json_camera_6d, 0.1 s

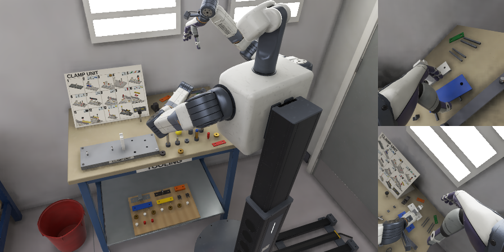R 14 -412 1378, -1 77 63, -54 -54 65, 96, tips 15 -12 123, 21 106 124, 4 106 125, -13 107 122, -28 104 102. L -23 -101 1644, -2 78 63, 15 62 -77, 68, tips 15 -5 124, 24 -88 125, 6 -89 125, -10 -40 66, -21 -39 60. Base. Camera 1015, 2 -77 -63
{"right": {"position": [0.014, -0.412, 1.378], "rotation": [-0.840, 0.334, -0.428, -0.542, -0.538, 0.645], "gripper": 0.096, "thumb": [0.015, -0.012, 0.123], "index": [0.021, 0.106, 0.124], "middle": [0.004, 0.106, 0.125], "ring": [-0.013, 0.107, 0.122], "little": [-0.028, 0.104, 0.102]}, "left": {"position": [-0.023, -0.101, 1.644], "rotation": [0.989, -0.080, 0.124, 0.147, 0.622, -0.769], "gripper": 0.068, "thumb": [0.015, -0.005, 0.124], "index": [0.024, -0.088, 0.125], "middle": [0.006, -0.089, 0.125], "ring": [-0.010, -0.040, 0.066], "little": [-0.021, -0.039, 0.060]}, "base": [0.000, 0.000, 0.000]}

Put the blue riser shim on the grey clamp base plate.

{"right": {"position": [0.014, -0.412, 1.378], "rotation": [-0.840, 0.334, -0.428, -0.542, -0.538, 0.645], "gripper": 0.096, "thumb": [0.015, -0.012, 0.123], "index": [0.021, 0.106, 0.124], "middle": [0.004, 0.106, 0.125], "ring": [-0.013, 0.107, 0.122], "little": [-0.028, 0.104, 0.102]}, "left": {"position": [-0.024, -0.091, 1.652], "rotation": [0.989, -0.082, 0.124, 0.148, 0.625, -0.766], "gripper": 0.068, "thumb": [0.015, -0.006, 0.124], "index": [0.024, -0.088, 0.125], "middle": [0.006, -0.088, 0.125], "ring": [-0.011, -0.040, 0.066], "little": [-0.021, -0.039, 0.060]}, "base": [0.000, 0.000, 0.000]}
